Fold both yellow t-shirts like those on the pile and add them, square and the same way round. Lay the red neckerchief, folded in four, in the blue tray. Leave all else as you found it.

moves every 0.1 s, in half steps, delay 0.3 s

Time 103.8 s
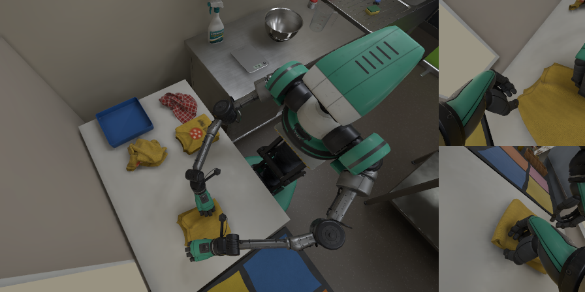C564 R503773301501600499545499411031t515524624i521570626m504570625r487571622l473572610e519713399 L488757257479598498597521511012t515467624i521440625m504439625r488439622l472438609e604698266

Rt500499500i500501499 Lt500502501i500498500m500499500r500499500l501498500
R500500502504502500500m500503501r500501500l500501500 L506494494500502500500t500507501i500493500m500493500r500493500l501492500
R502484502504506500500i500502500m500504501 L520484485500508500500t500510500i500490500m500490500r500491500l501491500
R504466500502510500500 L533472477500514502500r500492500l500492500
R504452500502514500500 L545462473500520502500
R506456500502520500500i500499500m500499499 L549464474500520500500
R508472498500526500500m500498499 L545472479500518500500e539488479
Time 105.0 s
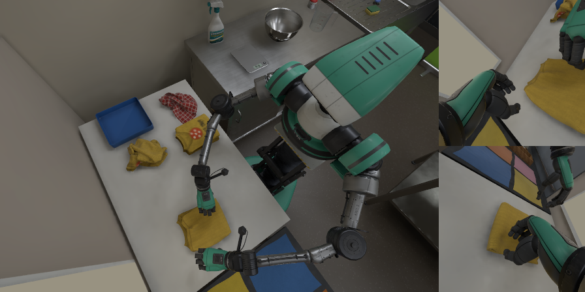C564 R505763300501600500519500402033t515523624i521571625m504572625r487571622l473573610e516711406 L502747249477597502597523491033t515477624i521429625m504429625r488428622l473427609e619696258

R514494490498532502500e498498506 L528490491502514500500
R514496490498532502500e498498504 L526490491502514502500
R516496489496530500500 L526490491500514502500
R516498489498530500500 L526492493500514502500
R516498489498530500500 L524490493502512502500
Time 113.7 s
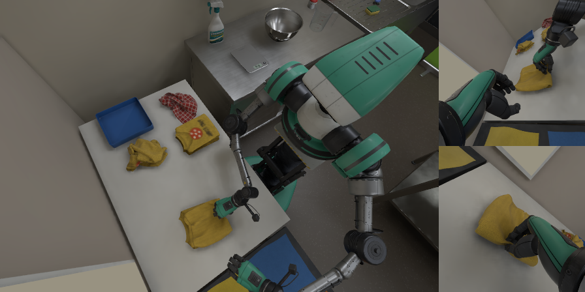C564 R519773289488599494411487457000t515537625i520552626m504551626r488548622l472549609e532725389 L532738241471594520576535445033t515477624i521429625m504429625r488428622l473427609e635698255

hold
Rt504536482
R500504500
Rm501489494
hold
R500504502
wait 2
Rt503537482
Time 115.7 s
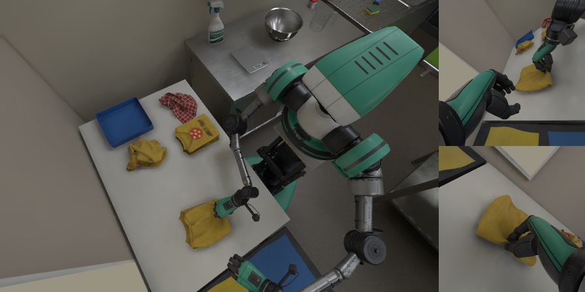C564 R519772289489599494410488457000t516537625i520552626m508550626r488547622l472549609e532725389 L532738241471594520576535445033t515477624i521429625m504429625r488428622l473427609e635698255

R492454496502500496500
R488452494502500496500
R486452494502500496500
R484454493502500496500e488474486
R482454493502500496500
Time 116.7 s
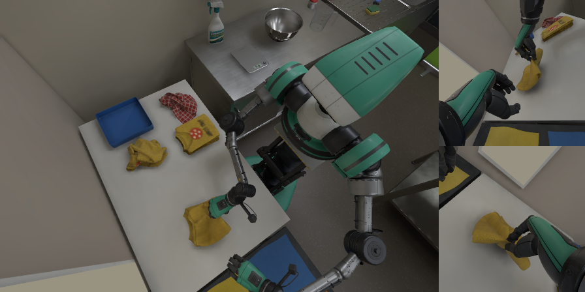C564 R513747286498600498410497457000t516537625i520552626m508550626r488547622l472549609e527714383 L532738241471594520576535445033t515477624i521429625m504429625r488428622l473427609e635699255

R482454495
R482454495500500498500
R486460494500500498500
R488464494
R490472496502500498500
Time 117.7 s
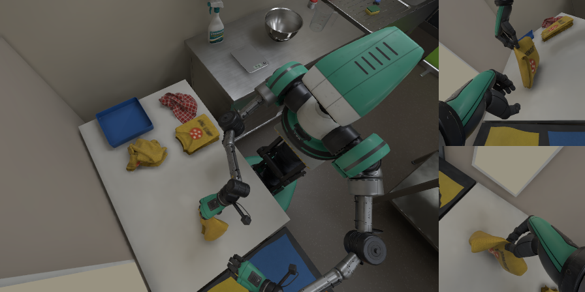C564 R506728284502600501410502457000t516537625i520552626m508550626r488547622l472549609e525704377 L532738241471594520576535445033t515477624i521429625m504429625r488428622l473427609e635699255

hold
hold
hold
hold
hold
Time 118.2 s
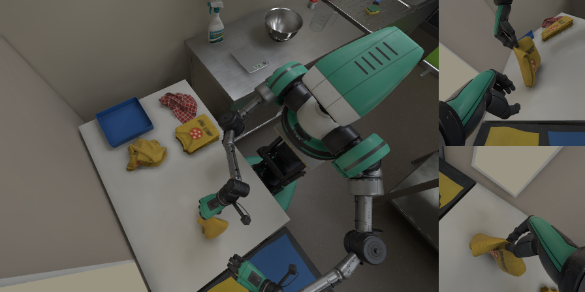C564 R506728284502600501410502457000t516537625i520552626m508550626r488547622l472549609e525704377 L532738241471594520576535445033t515477624i521429625m504429625r488428622l473427609e635699255

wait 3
R500488502500498498500
R498476504500494498500
R496464506502492496500e490478502
R494460510504488494500
R492458512504486494500
R492464514504482494500
R493468516504480494500e482476515
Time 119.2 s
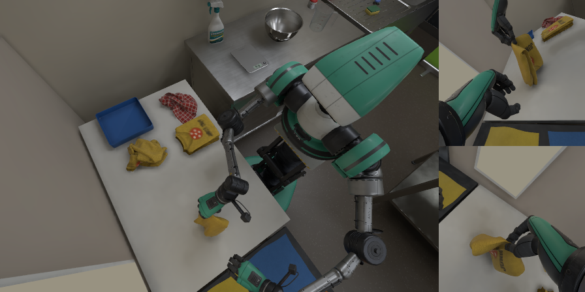C564 R505721285505600502413505451000t516537625i520552626m508550626r488547622l472549609e523701378 L532738241471594520576535445033t515477624i521429625m504429625r488428622l473427609e635698255

R493472518506478492500e479470521
R493478520506480492500e483476519
R495484518504482494500
R496488514502486496500
R498494512502490496500e490490512
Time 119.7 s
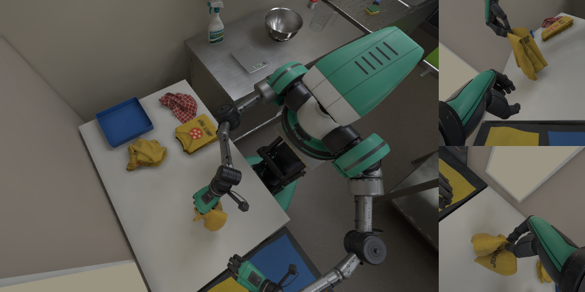C564 R503714289510599508423513437000t516537625i520552626m508550626r488547622l472549609e519695381 L532738241471594520576535445033t515477624i521429625m504429625r488428622l473427609e635699255

R498496508502494498500
hold
hold
hold
hold
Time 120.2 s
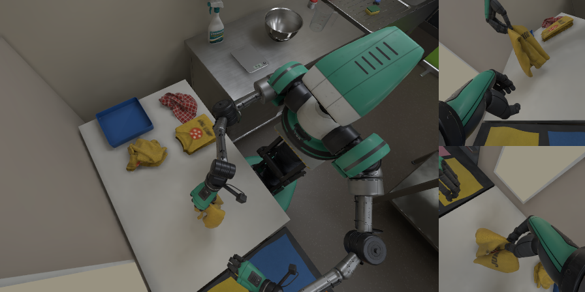C564 R502712292511599510429515431000t516537625i520552626m508550626r488547622l472549609e517693384 L532738241471594520576535445033t515477624i521429625m504429625r488428622l473427609e635698255

hold
R500500500
B497500500
B486498500
B471497500
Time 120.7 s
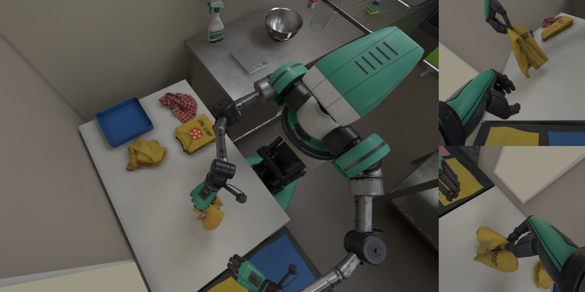C564 R502712292511599510429515431000t516537625i520552626m508550626r488547622l472549609e517693384 L532738241471594520576535445033t515477624i521429625m504429625r488428622l473427609e635698255

B459495500
B456495500
B462496501
B476498500
hold
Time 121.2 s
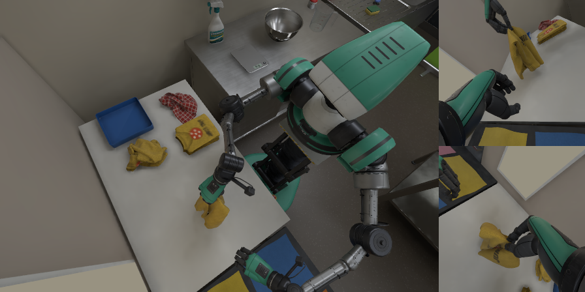C564 R515712302511599510429515431000t516537625i520552626m508550626r488547622l472549609e529693394 L544737251471594520575535444033t515477624i521429625m504429625r488428622l473427609e647698265

hold
hold
hold
hold
hold
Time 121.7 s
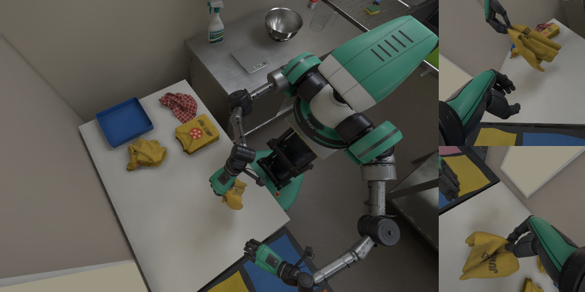C564 R518713305512599510429515431000t516537625i520552626m508550626r488547622l472549609e534693397 L548739254472594520576535445033t515477624i521429625m504429625r488428622l473427609e652698269

hold
hold
hold
hold
hold
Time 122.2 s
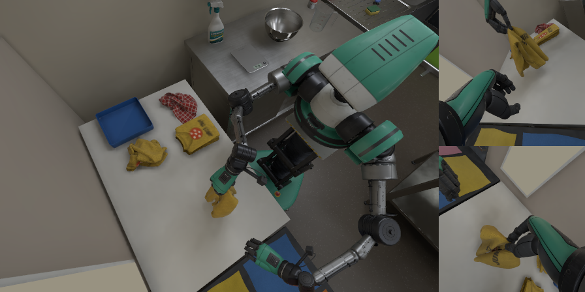C564 R519712305511599510429515431000t516537625i520552626m508550626r488547622l472549609e534693397 L549738255471594520576535445033t515477624i521429625m504429625r488428622l473427609e652698269

hold
hold
hold
hold
hold
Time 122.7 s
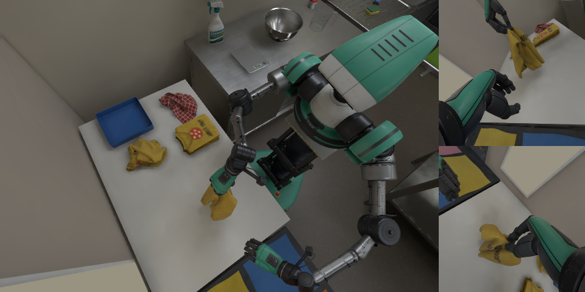C564 R519712305511599510429515431000t516537625i520552626m508550626r488547622l472549609e534693397 L549738255471594520576535445033t515477624i521429625m504429625r488428622l473427609e652698269

hold
hold
R496498506502494500500
R492496510504486498500
R487492518504478498500
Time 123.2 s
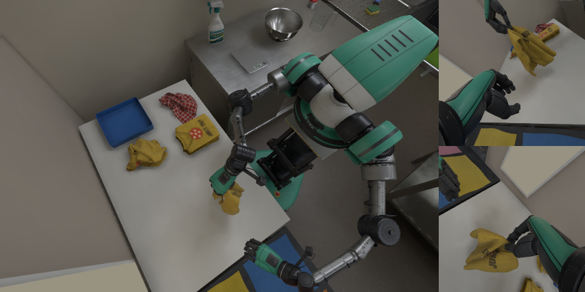C564 R519712305511599510429515431000t516537625i520552626m508550626r488547622l472549609e534693397 L549738255471594520576535445033t515477624i521429625m504429625r488428622l473427609e652698269

R485490525506472496500
R483488527508470496500
R483490527508470496500
R483490527508470496500
R483492527508470496500
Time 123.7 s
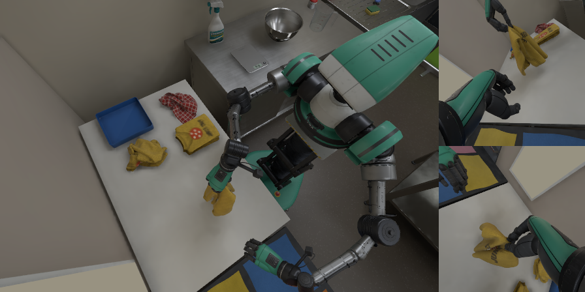C564 R515711310511598517445520419000t517537625i520552626m508550626r488547622l472549609e532692400 L549738255471594520576535445033t515477624i521429625m504429625r488428622l473427609e652698269

R483490527508468496500
R483492529508468496500
R483492529508470498500
R483492529508470498500
R481494529508470496500
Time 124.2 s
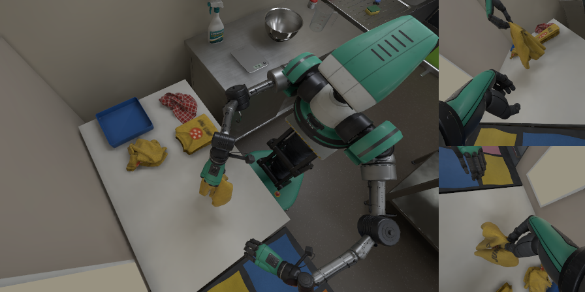C564 R511709317509596525468527409000t517537625i520552626m508550626r488547622l472549609e531690402 L549738255471594520576535445033t515477624i521429625m504429625r488428622l473427609e652698269

R483494529508470496500
R483494529508470498500
R483496531508468500500
R483498531506468502500
R483496533506470504500
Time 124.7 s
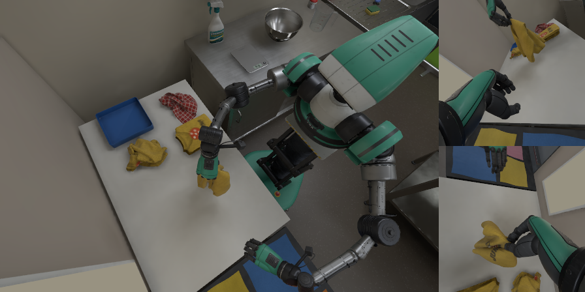C564 R505707325502594534497534406000t517537625i520552626m508550626r488547622l472549609e530686403 L549738255471594520576535445033t515477624i521429625m504429625r488428622l473427609e652698269

R481496533506470504500
R481496533506468502500
R481496533506468502500
R483496533504470502500
R483498535504470504500
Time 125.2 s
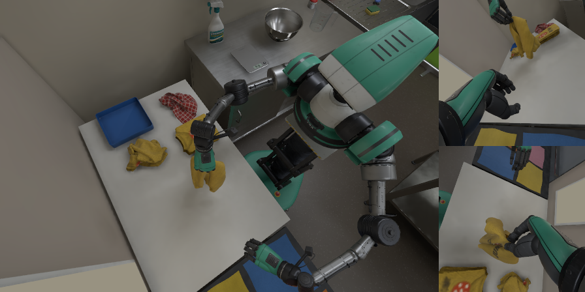C564 R500707334489592538523539411000t518537625i520552626m508550626r488547622l472549609e529685406 L549738255471594520576535445033t515477624i521429625m504429625r488428622l473427609e652698269

R483498535506468504500
R481498535506468502500e495486520
R481498533506468502500e493478524
R481498535506470504500e493482524
R483498535506470502500e495484520
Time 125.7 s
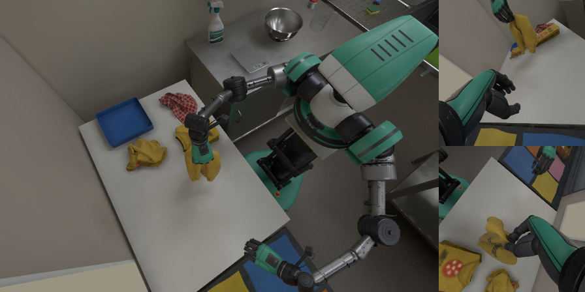C564 R494706342476590536547543423000t518538625i520552626m508550625r488547622l472549609e527683410 L549738255471594520576535445033t515477624i521429625m504429625r488428622l473427609e652698269

R483496535506468502500e497484524
R483498537506468502500e495482526
R483500535504470502500e495482528
R481500535504470502500t501536482e497486526
R483498535506468504500m497490495e497486524
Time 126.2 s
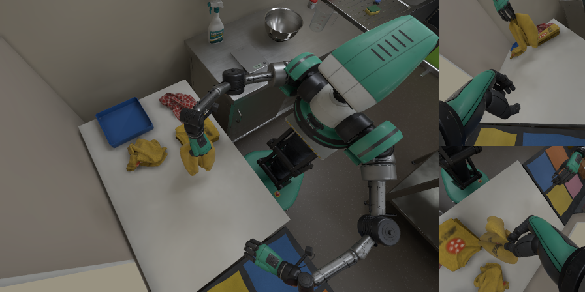C564 R489706351464588532565548441000t518538625i520552626m508550625r488547622l472549609e525678416 L549738255471594520576535445033t515477624i521429625m504429625r488428622l473427609e652699269

R485500535506468504500e497486526
R483498535504470502500i499479490e499490528
R483498533502470502500e499490528
R485500535500468502500e497490530
R485500535500468500500e499492532
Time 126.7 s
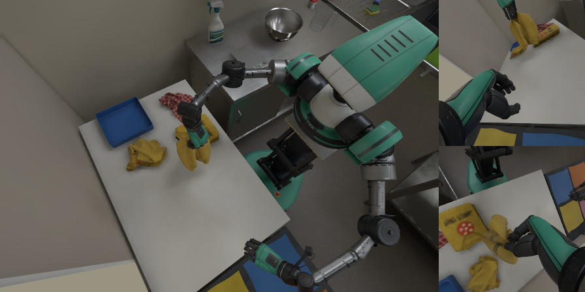C564 R483705360453585523577552464000t519538625i520553626m506549625r488547622l472549609e524675424 L549738255471594520576535445033t515477624i521429625m504429625r488428622l473427609e652698269

R485500535500468500500
R485500533500468502500
R483498533500470502500
R483500533500470502500
R485500533500468502500
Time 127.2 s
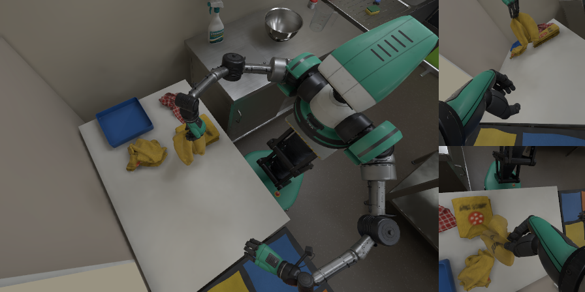C564 R479706368447585508584553488000t519539625i520553626m506549625r488547622l472549609e524674432 L549738255471594520576535445033t515477624i521429625m504429625r488428622l473427609e652699269

R485500535500468502500
R485500533500468500500
R483500533500468500500
R483500533500470502500
R485502533500470502500
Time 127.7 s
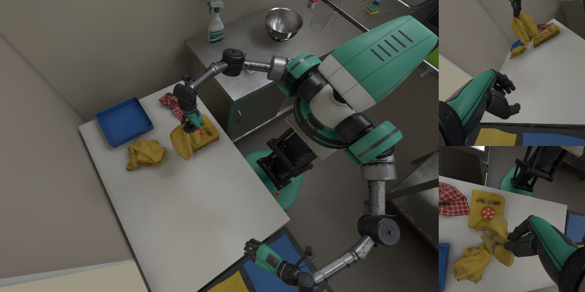C564 R474706376446584491583554512000t519539625i520553626m506549625r488547622l472549609e524674439 L549738255471594520576535445033t515477624i521429625m504429625r488428622l473427609e652699269

R485502533500468502500
R483500531500468502500
R485500527500472502500
R487500524500476502500
R491500518500482502500
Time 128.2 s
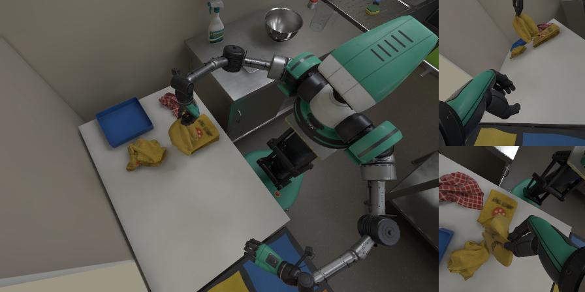C564 R469706384450583476575556535000t520539625i520554626m506548625r488547622l472549609e525675446 L549738255471594520576535445033t515477624i521429625m504429625r488428622l473427609e652699269

R494500514500488500500
R498498506500492500500
R500498502
hold
hold
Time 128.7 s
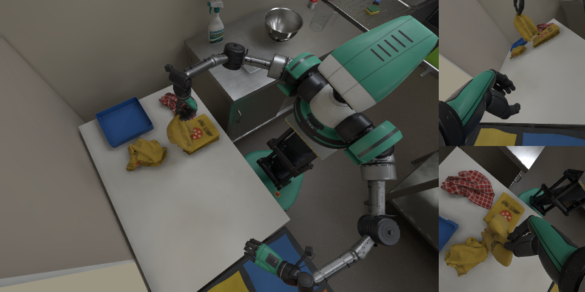C564 R467707388453583468569556545000t520539625i520554626m506548625r488547622l472549609e526675449 L549738255471594520576535445033t515477624i521429625m504429625r488428622l473427609e652699269

hold
hold
hold
hold
hold
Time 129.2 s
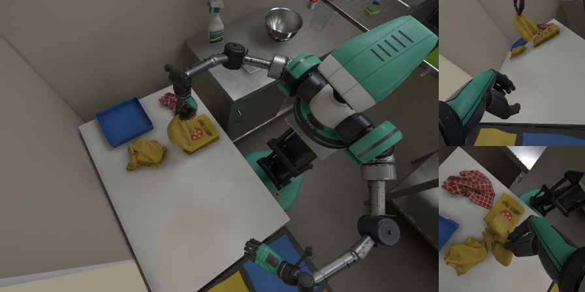C564 R467706388454583468569556546000t520539625i520554626m506548625r488547622l472549609e526675449 L549738255471594520576535445033t515477624i521429625m504429625r488428622l473427609e652699269

hold
hold
hold
hold
hold
hold
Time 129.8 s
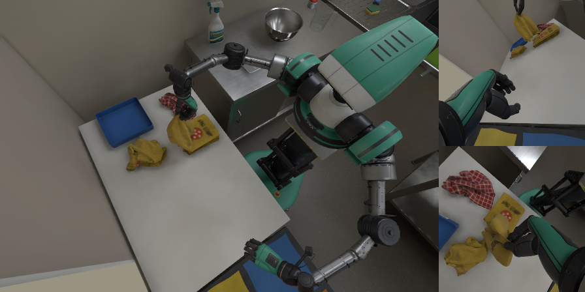C564 R467706388454583468569556546000t520539625i520554626m506548625r488547622l472549609e526675449 L549738255471594520576535445033t515477624i521429625m504429625r488428622l473427609e652699269

R508500492e502496502 L492492506502500498500t500502500i500498500m500498500r500498500l500498500
R515500483500500502500e500494500 L482482513504500496500t500508500i500492500m500492500r500493500l500492500
R523498475 L471472523504498494500t500509500i500491500m500491500r500491500l500492500
R529500469498502502500 L465468527506498492500l500494500
R533498465496500504500 L459462531508498492500
R533500465 L461462531508498490500
R533500465498500502500 L461464535506498490500
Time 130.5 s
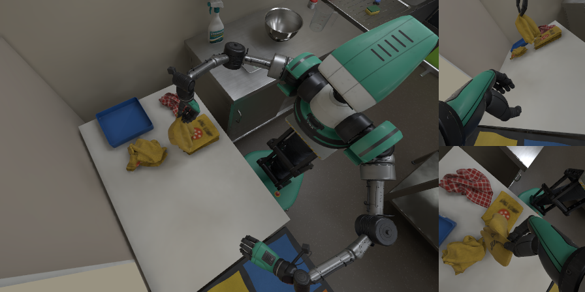C564 R472706383452582468568558545000t520539625i520554626m506548625r488547622l472549609e526675449 L543733259475594523577533446050t515485624i521421625m504420626r488420622l473418610e647697269

R533500465498502502500 L461464535506498492500
R531500467498502504500 L463466535508498492500
R531500469498500504500 L463468535508498490500
R531500469498500502500 L465470539508498490500e462480509
R531500469498500502500 L465470539506498492500e464476509
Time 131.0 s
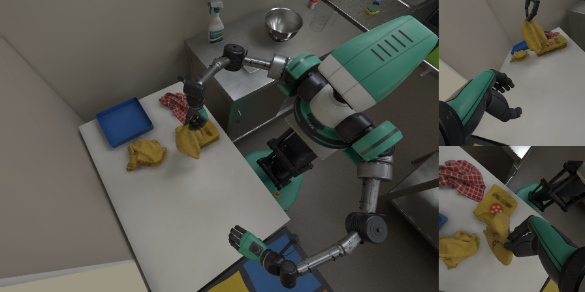C564 R479706374450580467567560544000t520539625i520554626m506548625r488547622l472549609e525676447 L534724267482594528581531449052t515486624i521420625m504420626r488419622l472417610e638694270

R531498469498500502500 L467472541506498492500e466480511
R531498469498500502500 L469472543508498492500e466488515
R531500469498500502500 L471474543510498492500e466490515
R531502469498500502500 L471474543510498492500
R531502471 L469478545510500492500
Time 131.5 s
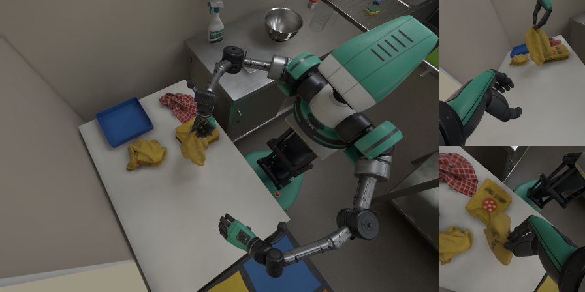C564 R488706365447578466565563542000t520539625i520554626m506548625r488547622l472549609e525676443 L524716279491593535584526453052t515486624i521420625m504420626r488419622l472417610e626689274

R531502471 L469476545510500492500
R529504471498502500500e497494482 L470476547510498492500
R529504471 L470476547508498494500
R531504471498500502500 L470478547510498494500
R531506473 L472478547510500492500
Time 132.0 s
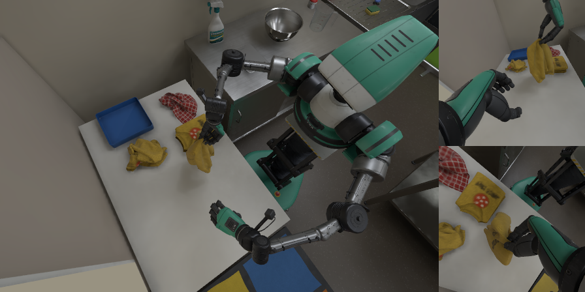C564 R496707357446577465565564541000t520539625i520554626m506548625r488547622l472549609e524676439 L517710291498590544587523456052t515486624i521420625m504420626r488419622l472417610e617686279

R531508473500500502500 L472480549510500492500
R529508473 L470482549510498492500
R529508473 L470484551510498492500
R529508475 L470484549510498492500e465480537
R527506477498500502500 L472484547508498494500
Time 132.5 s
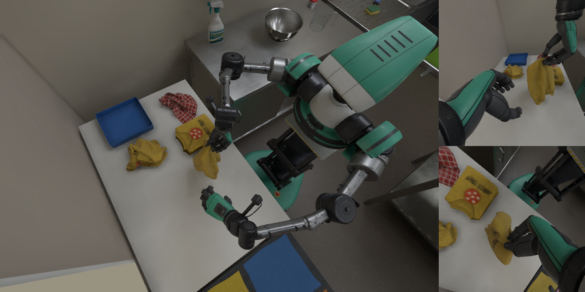C564 R504709350445576465564565541000t520539625i520554626m506548625r488547622l472549609e524677434 L509704304504586552589521459052t515486624i521420625m504420626r488419622l472417610e607683287

R523506481 L477486541506498494500
R518506485 L483492533506500496500
R512502490 L489494520504500498500
R506500496 L494498510
hold
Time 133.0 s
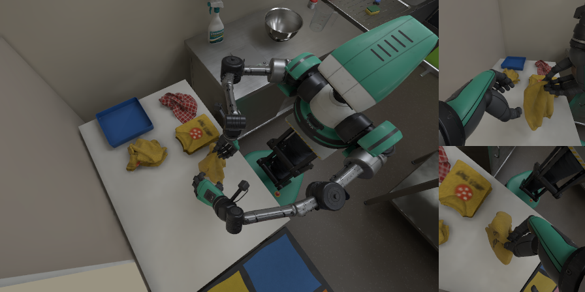C564 R511711345444575465564566540000t520539625i520554626m506548625r488547622l472549609e524677429 L502701315509581558590518461052t515486624i521420625m504420626r488419622l472417610e599680296

hold
L500498500
R500500500500502500500
hold
hold
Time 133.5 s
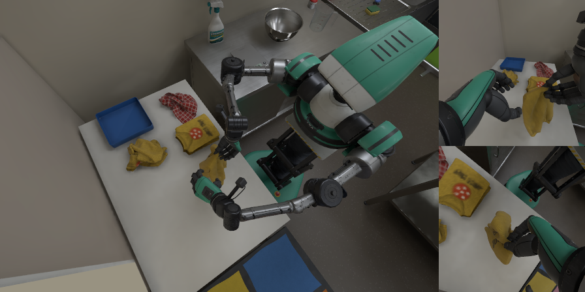C564 R512711344444575465564566540000t520539625i520554626m506548625r488547622l472549609e524677429 L501701317509581558590518461052t515486624i521420625m504420626r488419622l472417610e598679297

hold
hold
hold
hold
hold
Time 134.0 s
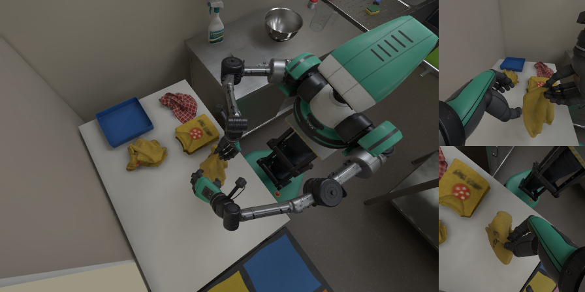C564 R512711344444575465564566539000t520539625i520554626m506548625r488547622l472549609e524677428 L501701317509581558590518461052t515486624i521420625m504420626r488419622l472417610e598679297

hold
hold
hold
hold
hold
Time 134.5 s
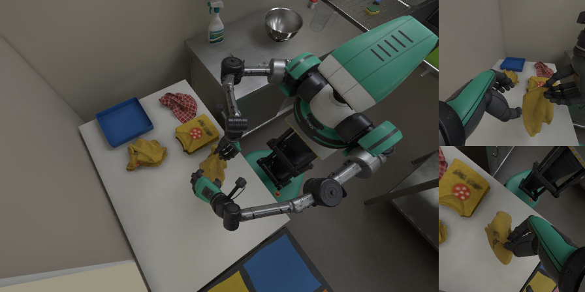C564 R512711344444575465564566539000t520539625i520554626m506548625r488547622l472549609e524677428 L501701317509581558590518461052t515486624i521420625m504420626r488419622l472417610e598679297

hold
hold
hold
L500504506
L500508512500502498500
L499514518498504498500
